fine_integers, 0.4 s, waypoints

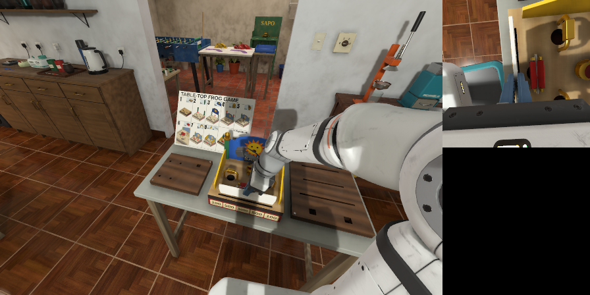R 387 135 108, 3 32 -95, 99 -11 -1, 5. Base. Camera 9 164 603, 76 12 -63, 16 -99 0
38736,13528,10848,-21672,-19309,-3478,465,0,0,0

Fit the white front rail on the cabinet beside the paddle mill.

38902,13758,10048,-21648,-19241,-3560,3,24,0,0
